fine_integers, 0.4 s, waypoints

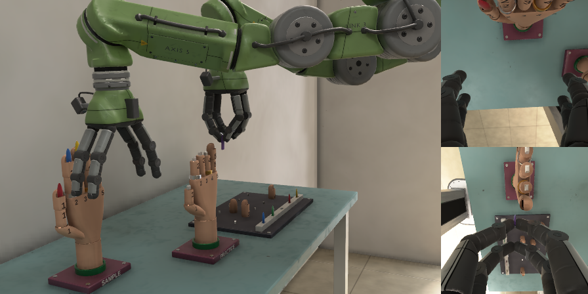R 401 139 1042, 0 -1 -100, 100 8 0, 0, tips 18 -6 146, 18 7 147, -18 5 146, -18 -6 146. L 424 449 1007, 0 0 -100, 0 -100 0, 126, tips 18 74 147, 18 -74 147, -18 -74 147, -18 74 147. Base. Camera -144 1014 1185, 53 -83 -16, -84 -54 -3
40146,13937,104167,21293,23047,-74,0,1823,-603,14640,1842,736,14677,-1842,482,14586,-1842,-635,14576,42395,44893,100684,31380,5,-70,12610,1842,7400,14657,1842,-7407,14654,-1842,-7407,14654,-1842,7407,14654,0,0,0

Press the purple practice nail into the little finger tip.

40529,16198,105253,21313,23081,40,0,1823,222,14268,1842,-676,14025,-1842,-683,14039,-1842,454,14071,42389,44841,100714,31375,5,-59,12610,1842,7401,14657,1842,-7409,14653,-1842,-7409,14653,-1842,7408,14653,-5,12,2
